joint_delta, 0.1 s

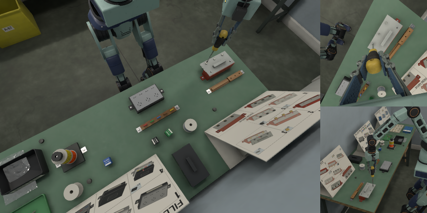R joints -40 26 -8 106 4 48 -107, 424 260 218, 1 0 -100, 69 73 0, 31. Torso joints 373. Base. Camera 681 -218 701, -26 21 -94, 52 85 5

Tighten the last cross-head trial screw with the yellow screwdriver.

R551499564497464500261494 B500500500
